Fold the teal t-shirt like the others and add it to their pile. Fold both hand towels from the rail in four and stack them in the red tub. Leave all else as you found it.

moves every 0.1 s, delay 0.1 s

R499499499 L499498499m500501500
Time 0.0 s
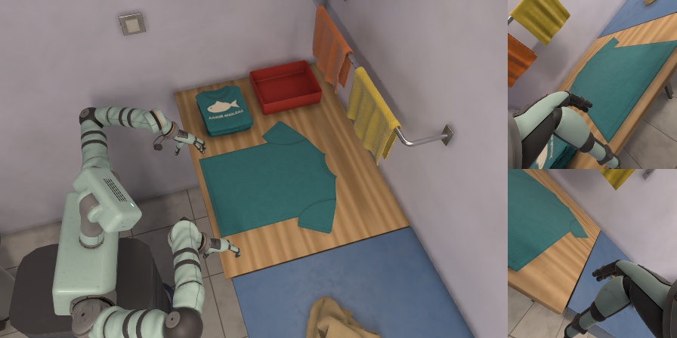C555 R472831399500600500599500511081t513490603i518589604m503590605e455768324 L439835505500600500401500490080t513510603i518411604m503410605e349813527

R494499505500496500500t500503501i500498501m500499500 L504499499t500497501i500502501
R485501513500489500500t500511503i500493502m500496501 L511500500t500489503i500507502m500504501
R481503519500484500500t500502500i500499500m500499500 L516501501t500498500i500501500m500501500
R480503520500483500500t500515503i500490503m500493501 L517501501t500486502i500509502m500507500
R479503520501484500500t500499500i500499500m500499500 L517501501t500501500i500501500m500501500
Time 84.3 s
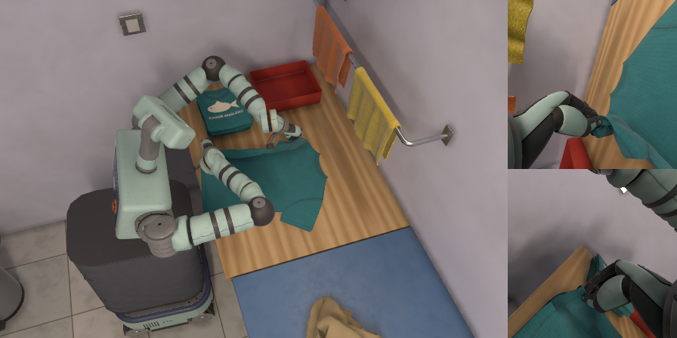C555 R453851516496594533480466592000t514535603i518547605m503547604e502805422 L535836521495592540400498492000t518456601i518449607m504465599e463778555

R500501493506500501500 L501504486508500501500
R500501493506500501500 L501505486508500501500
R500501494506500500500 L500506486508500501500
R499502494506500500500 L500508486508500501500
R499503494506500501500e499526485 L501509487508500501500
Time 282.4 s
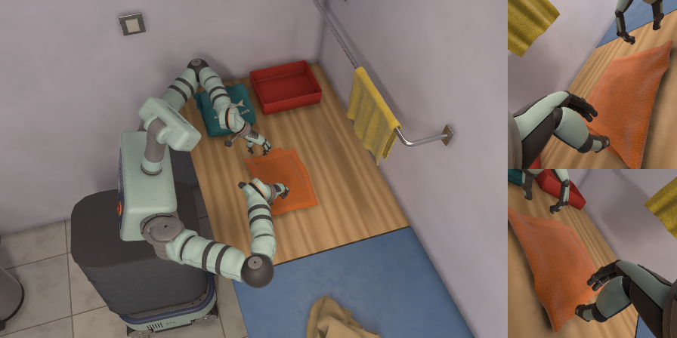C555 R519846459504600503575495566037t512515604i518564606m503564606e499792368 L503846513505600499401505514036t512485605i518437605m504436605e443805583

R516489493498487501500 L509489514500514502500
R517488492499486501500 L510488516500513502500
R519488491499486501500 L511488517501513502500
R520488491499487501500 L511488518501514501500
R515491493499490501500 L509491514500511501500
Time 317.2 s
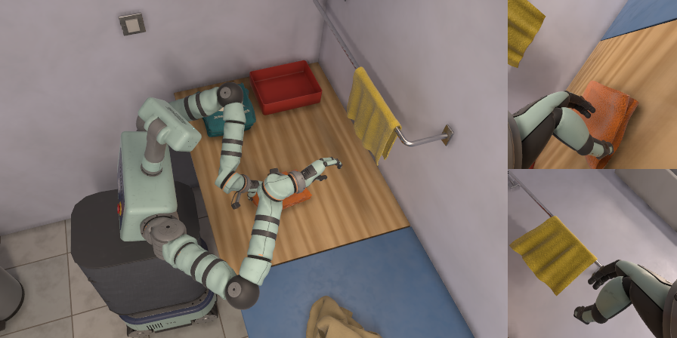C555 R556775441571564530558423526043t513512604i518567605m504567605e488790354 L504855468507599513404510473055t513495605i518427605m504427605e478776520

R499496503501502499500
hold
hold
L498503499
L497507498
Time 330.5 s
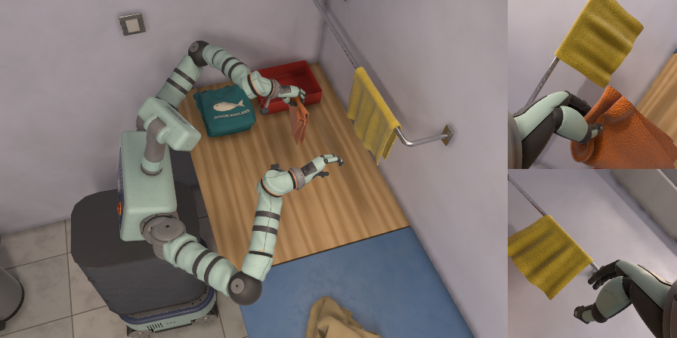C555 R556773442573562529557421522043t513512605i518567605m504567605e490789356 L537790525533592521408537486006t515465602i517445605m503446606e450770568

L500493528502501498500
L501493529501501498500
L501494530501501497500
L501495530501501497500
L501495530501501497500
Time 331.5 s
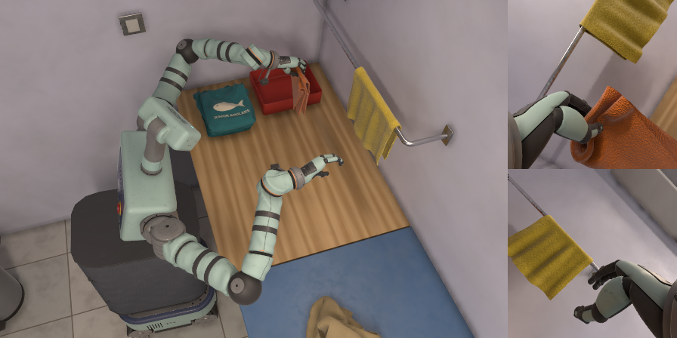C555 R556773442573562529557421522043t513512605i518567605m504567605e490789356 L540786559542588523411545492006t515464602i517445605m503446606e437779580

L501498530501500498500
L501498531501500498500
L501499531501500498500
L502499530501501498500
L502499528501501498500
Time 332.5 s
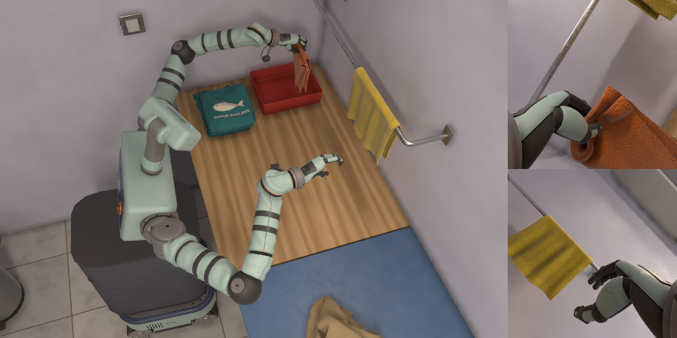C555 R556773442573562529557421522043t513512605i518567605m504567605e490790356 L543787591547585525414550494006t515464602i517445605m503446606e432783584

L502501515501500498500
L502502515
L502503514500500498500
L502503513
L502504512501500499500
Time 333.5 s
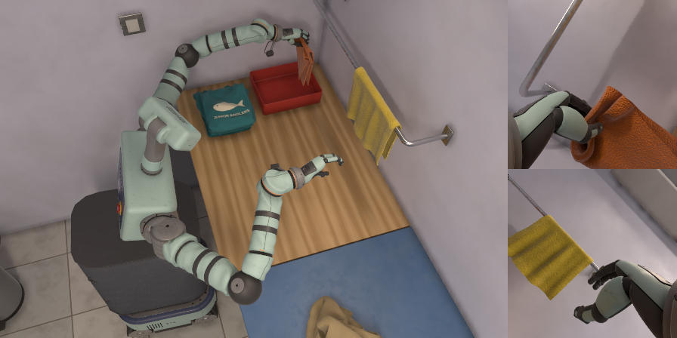C555 R556773442573562529557421522043t513512605i518567605m504567605e490790356 L548793606551582526416554495006t515464602i517445605m503446606e435787584

L502507502500500498500
L502506501
L502507501
L502508500
L502509500
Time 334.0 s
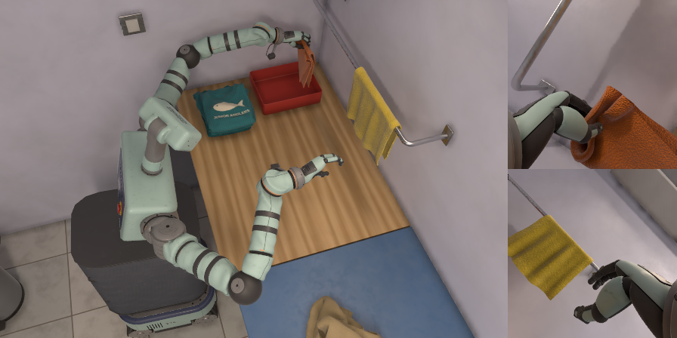C555 R556773442573562529557421522043t513512605i518567605m504567605e490790356 L550798608553581526417555495006t515464602i517445605m503446606e436789584

L502510500
L501511500
L501511500501500499500
L501511500
L500512499
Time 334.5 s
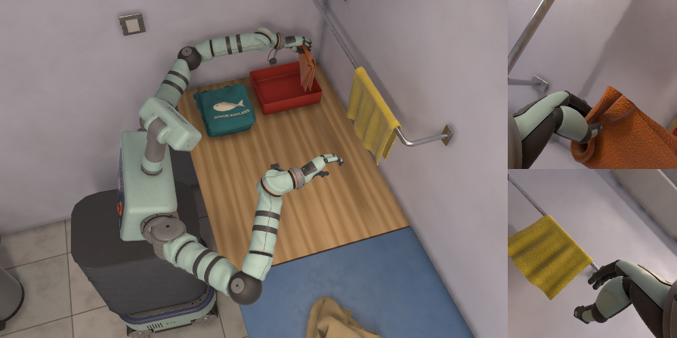C555 R556773442573562529557421522043t513512605i518567605m504567605e490790356 L551804609553581527417556495006t515464602i517445605m503446606e437791584

L500512499
L500506499500500499500
hold
hold
hold
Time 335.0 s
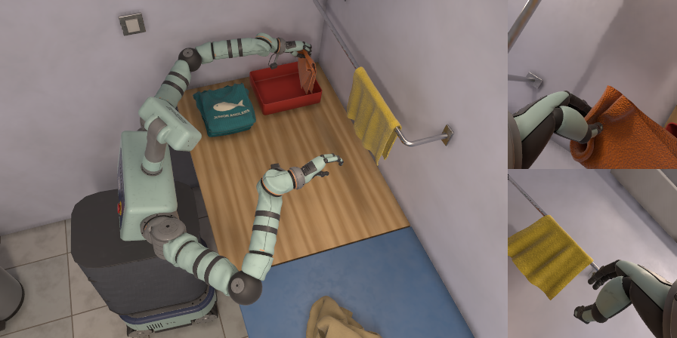C555 R556773442573562529557421522043t513512605i518567605m504567605e490790356 L552810609553580527418556495006t515464602i517445605m503446606e437793584

hold
hold
L498498497
hold
L499497498
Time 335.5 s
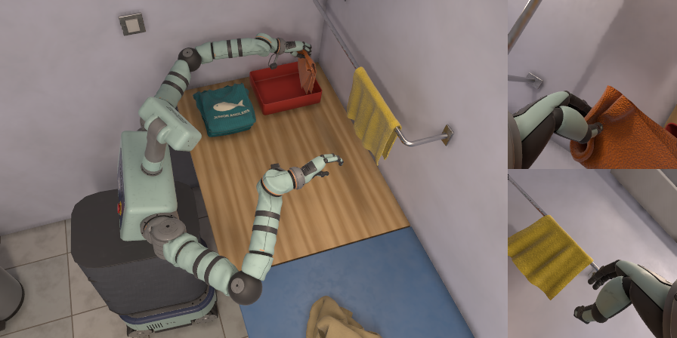C555 R556773442573562529557421522043t513512605i518567605m504567605e490790356 L552810608553580527418556495006t515464602i517445605m503446606e437793585

hold
hold
hold
hold
hold
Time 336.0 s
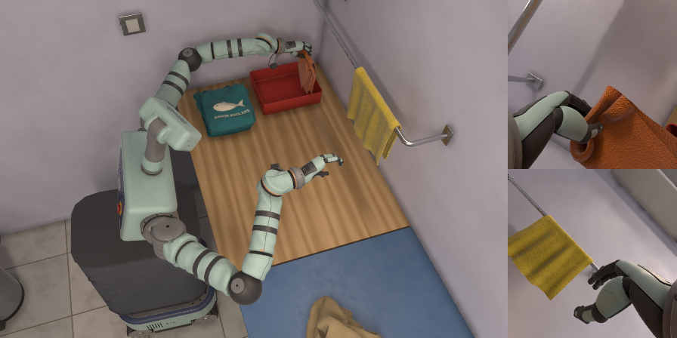C555 R556773442573562529557421522043t513512605i518567605m504567605e490790356 L552810608553580527418556495006t515464602i517445605m503446606e437793585

hold
hold
hold
L498502499500500500500
L497507498
L497508498500500501500
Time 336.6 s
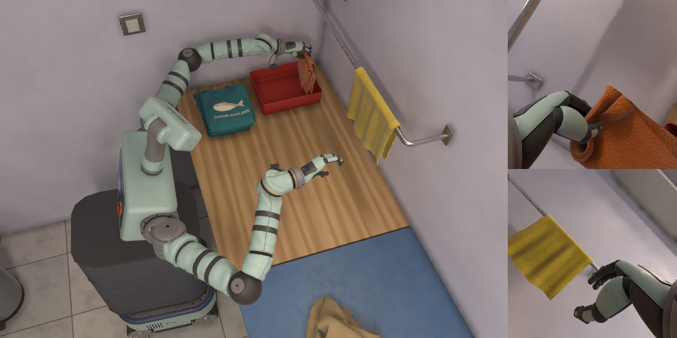C555 R556773442573562529557421522043t513512605i518567605m504567605e490790356 L552811608553580526417556495006t515464602i517445605m503446606e437793585

L497507498
L496507498500500501500
L494506498499500501500
L491505497499500502500
L488505496499500503500
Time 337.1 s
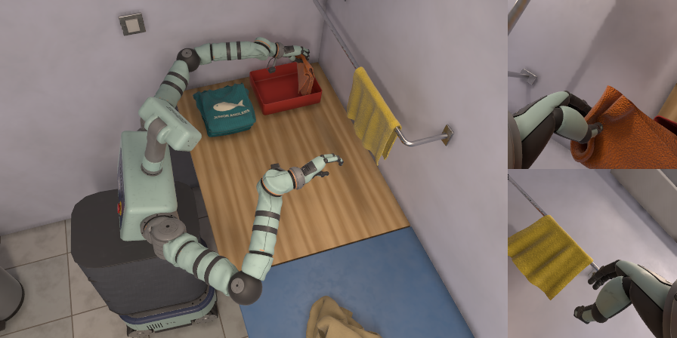C555 R556773442573562529557421522043t513512605i518567605m504567605e490790356 L550816608551582526416554495006t515464602i517445605m503446606e435794585

L486504497499500503500
L485504497499501503500
L483505497499501504500
L482505496499500505500
L481504496499500505500
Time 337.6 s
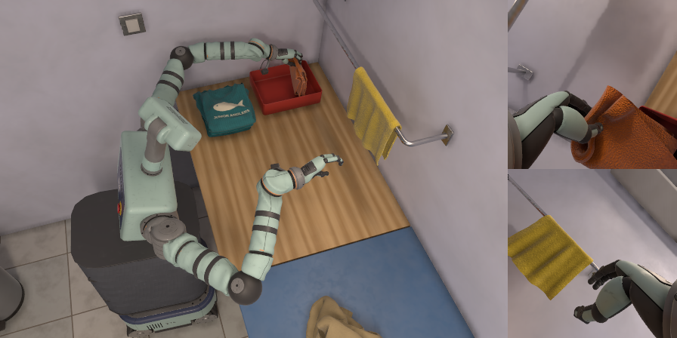C555 R556773442573562529557421522043t513512605i518567605m504567605e490790356 L542820607545586524412548494006t515464603i517445605m503446606e429793587

L480504496498500505500
L480504496498500505500
L480505496498500505500
L480507497498500505500
L480509497498500506500
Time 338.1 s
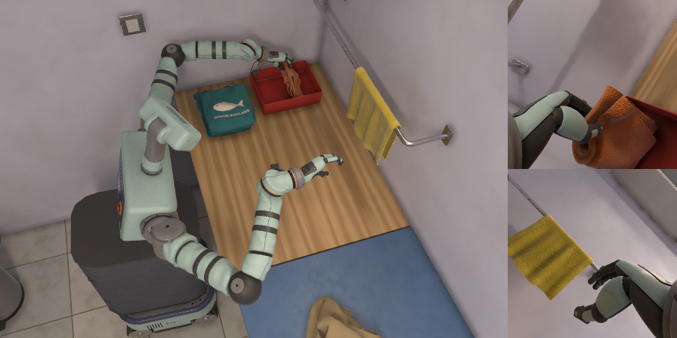C555 R556773442573562529557421522043t513512605i518567605m504567605e491790356 L531824605537590521408539493006t515465603i517446605m503446605e421791589

L481511496499500506500
L482512496499500506500
L485511497498500506500
L487511498498500505500
L489511498499500505500
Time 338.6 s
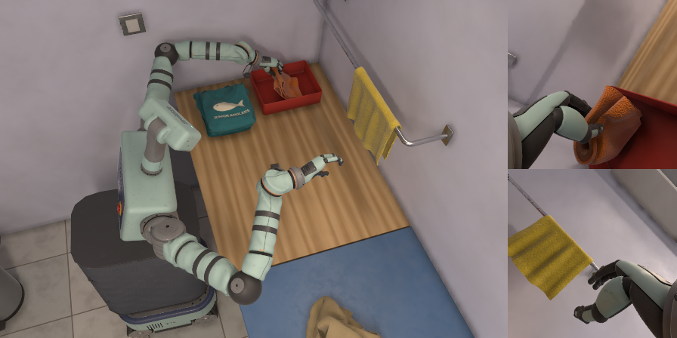C555 R556773442573562529557421522043t513512605i518567605m504567605e491790356 L522831604527595518405529492006t515466603i517446605m503447605e414790589

L491510499499500505500t500481491
L492510499498500504500
L494509499498500504500
L497504499
L499500499
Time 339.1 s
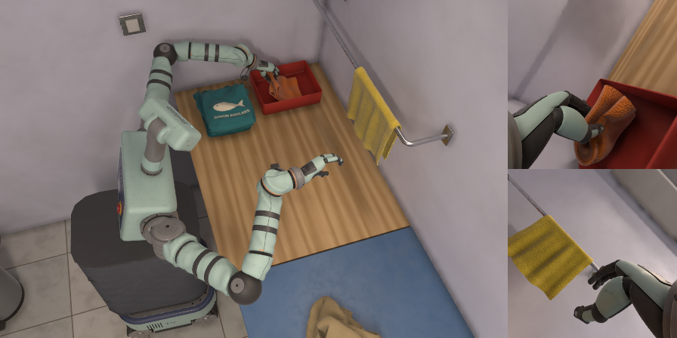C555 R556773442573562529557421522043t513512605i518567605m504567605e491790356 L517837604519597516403520491006t515466603i517447605m503447605e413791589

hold
hold
hold
L498503499500500501500
L498509500500500502500
L499511500500500502500
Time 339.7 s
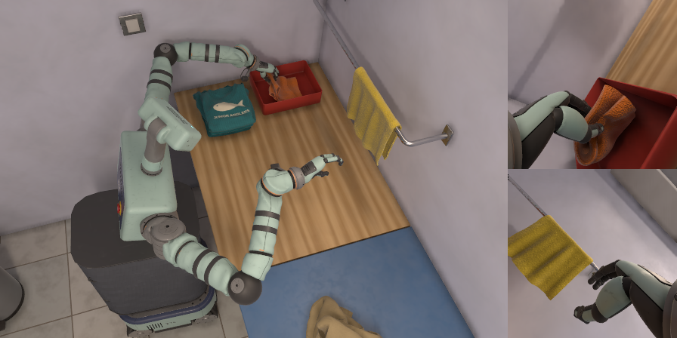C555 R556773442573562529557421522043t513512605i518567605m504567605e491790356 L517839604518597516402519491006t515466603i517447605m503447605e414791589

L499511500499500502500
L499511500499500503500e508500499
L499511499
L499509499500500502500
L499510500499500503500
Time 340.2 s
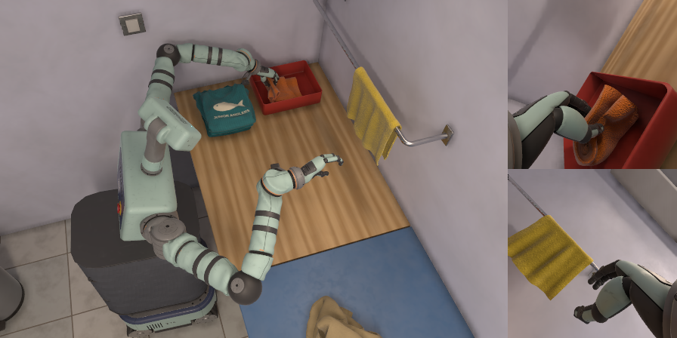C555 R556773442573562529557421522043t513512605i518567605m504567605e491790356 L517847604513598515402515491006t515466603i517447605m503448605e416792589

L500510500499500503500
L500510500
L500510500500500502500
L500510500499500503500
L501510500499500503500
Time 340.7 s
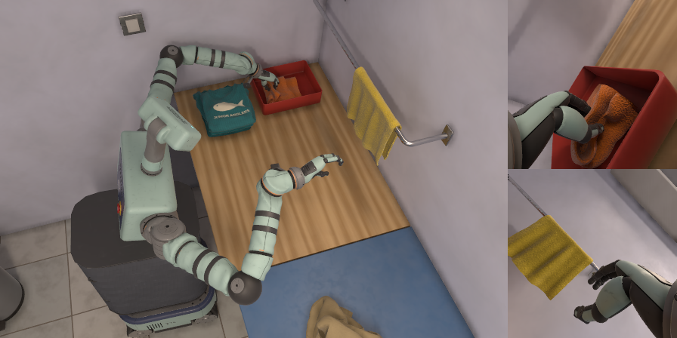C555 R556773442573562529557421522043t513512605i518567605m504567605e491790356 L517853605508599513401510491006t515466603i517447605m503448605e419794589

L501509500500500502500
L500505500500500501500
hold
L499502499
hold
hold
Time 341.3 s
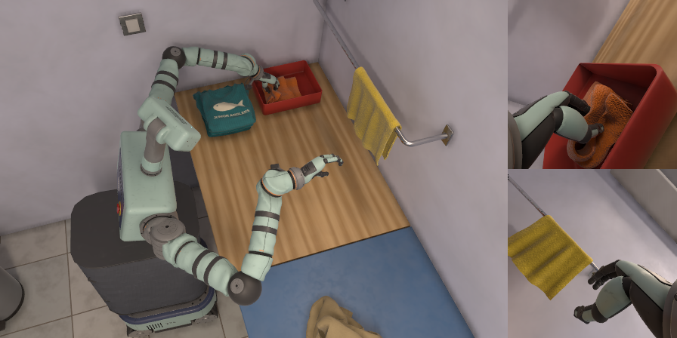C555 R556773442573562529557421522043t513512605i518567605m504567605e491790357 L518856605506599512401507490006t515466603i517447605m503447605e421795589

L500501500
L500500500
L501500500
L502500501
L502500501
L503500501
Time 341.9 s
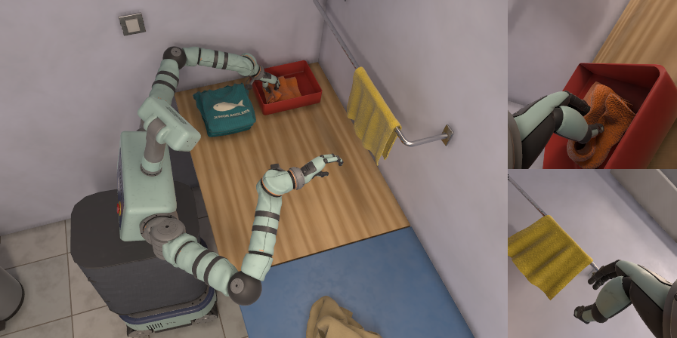C555 R556773442573562529557421522043t513512605i518567605m504567605e491790357 L518856605506599512401507491006t515466603i517447605m503447605e422795589

L506500501
L507500501
L509500501
L509500500
L506500500
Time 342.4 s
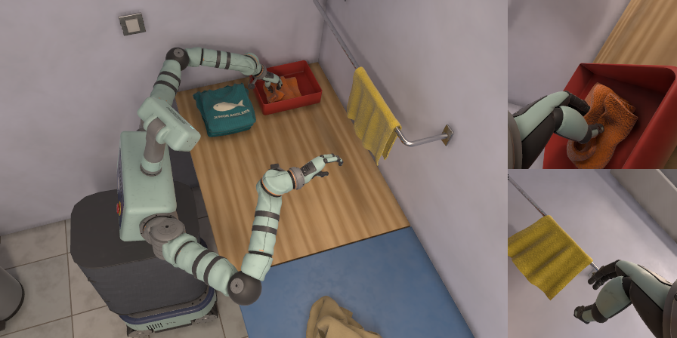C555 R556773442573561529557421522043t513512605i518567605m504567605e491790357 L521856606506599512401507491006t515466603i517447605m503447605e425796589

hold
hold
hold
L500495499501500498500
L500489499501500497500
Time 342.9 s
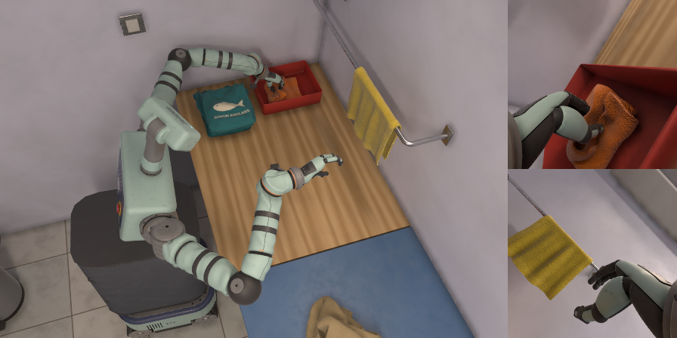C555 R556773442573562529557421522043t513512605i518567605m504567605e491790357 L523855606506599512401507491006t515466603i517447605m503447605e427797589

L499486499501500496500
L499485498501500496500
R498498499 L498483498501500496500
L498483498501500496500
L499483498501500496500
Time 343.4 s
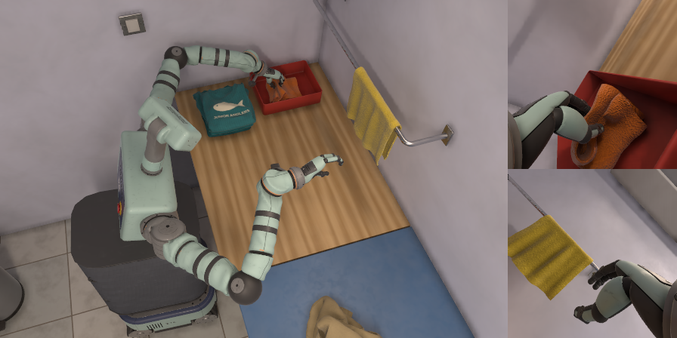C555 R556773442573562529557421522043t513512605i518567605m504567605e491790356 L523848605513598514401514491006t515466603i517447605m503448605e423794589

L499483497501500496500
L499483498502500496500
L500482498502500496500
L501481498501500496500
L502481499501500495500
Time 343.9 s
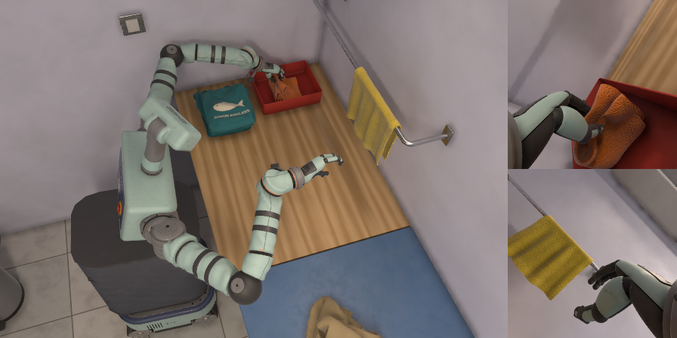C555 R556773442573562529557421522043t513512605i518567605m504567605e491790357 L523839605520597517403522491006t515466603i517447605m503448605e419792589

L505481500502500494500
L507480500502500494500
L508479500502500494500
L509479501502500494500
L510479502502500495500
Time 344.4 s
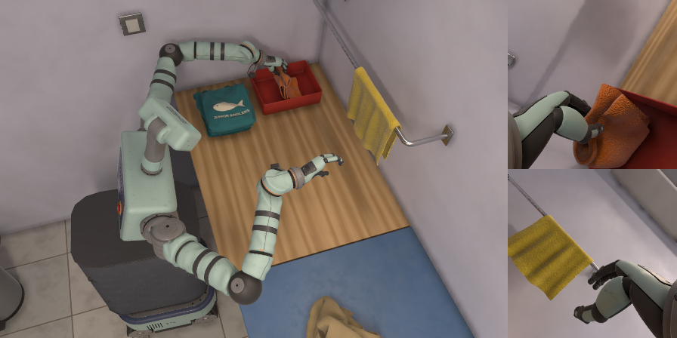C555 R556773442573562529557421522043t513512605i518567605m504567605e491790357 L528829605530593520406532492006t515466603i517447605m503447605e419791589

L511479501502500495500
L511479501502500494500
L510479501502500494500
L510479501502500494500
L511479501502500494500e512497497
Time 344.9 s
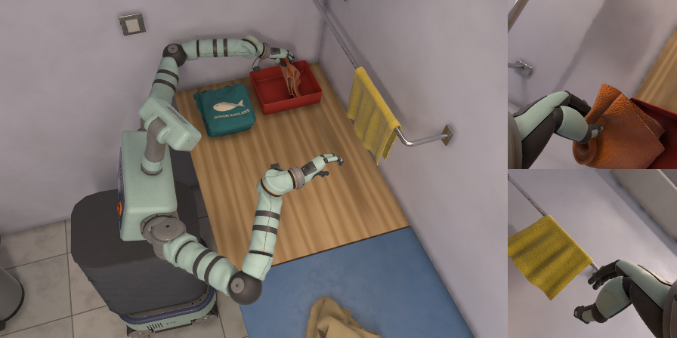C555 R556773442573562529557421522043t513512605i518567605m504567605e491790357 L534818607539589522409541493006t515465603i517447605m503447605e422791588

L512479502502500495500
L512479502502500495500
L513479501501500494500
L513479502502500494500
L513481502502500495500
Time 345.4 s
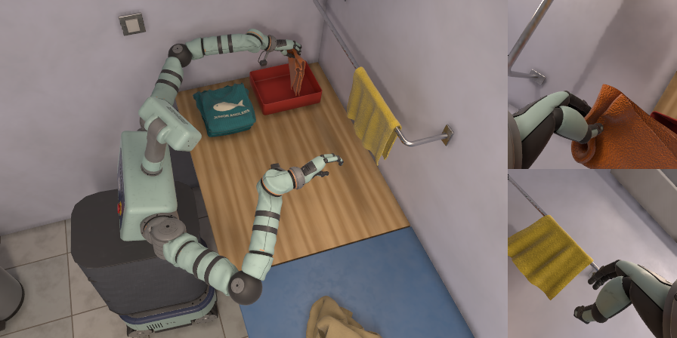C555 R556773442573562529557421522043t513512605i518567605m504567605e491790357 L542808608548585524414550494006t515465603i517446605m503447606e428790587

L512482502502500495500
L512483502502500494500
L512484501502501494500i500516494
L511485502502501495500
L511486502503501496500
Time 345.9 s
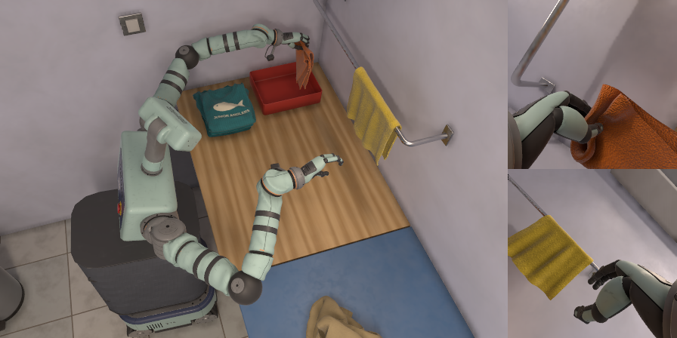C555 R556773442573562529557421522043t513512605i518567605m504567605e491790357 L550799610555579526419558497006t515465603i518446605m504447606e435790585

L511486501503501495500
L511486501503501495500
L511488501503501495500
L511489501502501495500
L510491501502501495500
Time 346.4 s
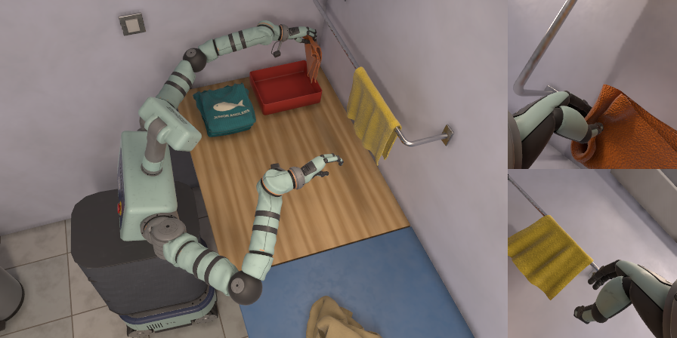C555 R556773442573562529557421522043t513512605i518567605m504567605e491790357 L557793611562573529424565501005t515465603i518446605m504447606e442791582

L510493501503501495500
L509496501503500496500
L509498501502500496500
L509498501501500496500
L508499501501500496500
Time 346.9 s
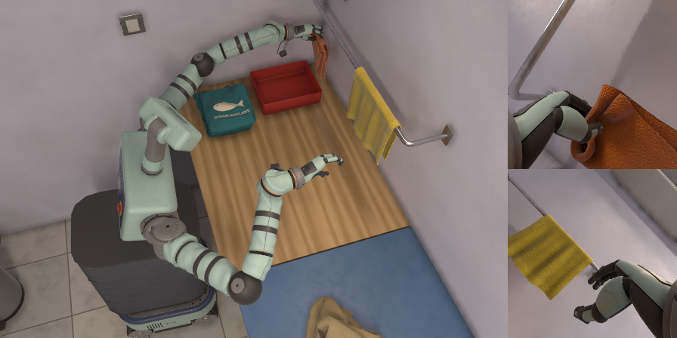C555 R556773442573562529557421522043t513512605i518567605m504567605e491790356 L564791613568567530429570504005t515464603i518446605m504446606e449794578

L508499500501500496500
L507499500501500497500
L507500501502500497500
L507501500502500496500
L506501500501499496500
